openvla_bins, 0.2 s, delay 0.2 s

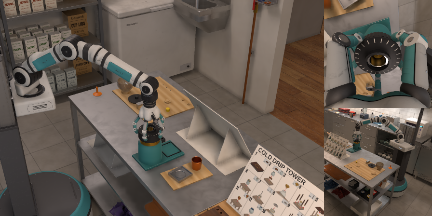R -59 111 2019, -1 84 54, -80 -33 50, 106, tips 0 -62 147, 58 -19 147, 36 49 147, -36 49 147, -58 -19 147. Base. Camera 2146, 1 -84 -54

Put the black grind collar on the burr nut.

128 128 128 128 128 128 146 128 128 128 128 128 128 128 128 128 128 128 128 128 128 128 128 128 128
